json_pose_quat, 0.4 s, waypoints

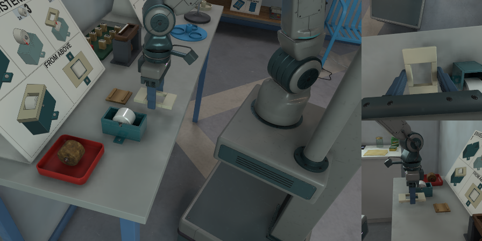R 353 259 48, 0 0 -100, -29 96 0, 59. Camera 10 794 515, 33 -68 -65, -86 -50 9
{"arm": {"position": [0.353, 0.259, 0.048], "rotation": [0.001, 0.145, -0.989, 0.001], "gripper": 0.059}}

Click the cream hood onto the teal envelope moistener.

{"arm": {"position": [0.362, 0.320, 0.092], "rotation": [0.001, 0.140, -0.990, 0.000], "gripper": 0.049}}
